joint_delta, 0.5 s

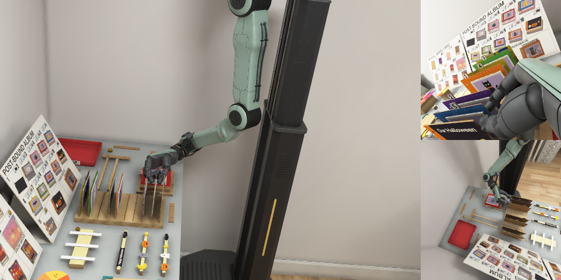R joints 48 -14 69 74 -88 -50, 338 78 99, 2 94 -34, 100 -1 3, 1, tips 20 41 149, 22 70 150, 8 52 90, -13 48 79. Torso joints 822. Base. Camera 326 1595 1071, -10 -88 -46, -99 5 12

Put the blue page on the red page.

R489495499508512497499t500505500i500498501m500500500r500500500 B500500500
